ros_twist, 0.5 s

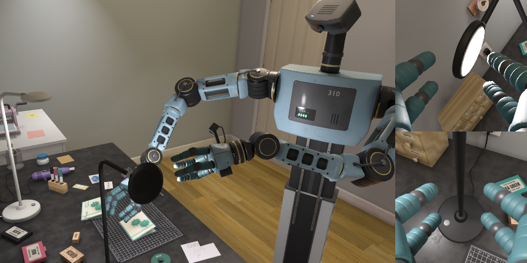R 583 -493 249, 81 0 -59, 0 -100 0, 46, tips 19 -31 131, 19 31 131, -19 31 131, -19 -31 131. L 618 -231 509, 62 -74 -26, -68 -35 -64, 52, tips 18 34 131, 19 -34 131, -19 -34 131, -19 34 131. Camera 1195 144 878, -81 -46 -36, -51 86 4

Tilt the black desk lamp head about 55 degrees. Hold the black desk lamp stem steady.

right_twist: {linear: {x: -0.040, y: 0.000, z: 0.027}, angular: {x: 0.00, y: 0.00, z: 0.00}}
right_gripper: {position: 0.046}
right_thumb: {thumb_x: 0.000, thumb_y: 0.000, thumb_z: 0.000}
right_index: {index_x: 0.000, index_y: 0.000, index_z: 0.000}
right_middle: {middle_x: 0.000, middle_y: 0.000, middle_z: 0.000}
right_ring: {ring_x: 0.000, ring_y: 0.000, ring_z: 0.000}
left_twist: {linear: {x: -0.029, y: 0.036, z: 0.014}, angular: {x: 0.00, y: 0.00, z: 0.00}}
left_gripper: {position: 0.052}
left_thumb: {thumb_x: 0.000, thumb_y: 0.000, thumb_z: 0.000}
left_index: {index_x: 0.000, index_y: 0.000, index_z: 0.000}
left_middle: {middle_x: 0.000, middle_y: 0.000, middle_z: 0.000}
left_ring: {ring_x: 0.000, ring_y: 0.000, ring_z: 0.000}
